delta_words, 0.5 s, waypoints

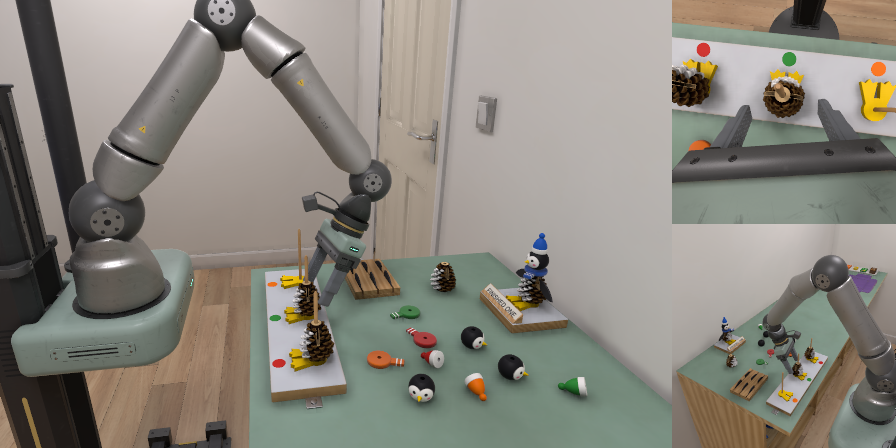R -34 410 748, -43 89 -16, -36 -1 93, 80. Base. Camera 485, 0 35 94, 100 0 0

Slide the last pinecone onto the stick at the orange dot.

R right 139 up 20 away 67 ccw 33 B500500500
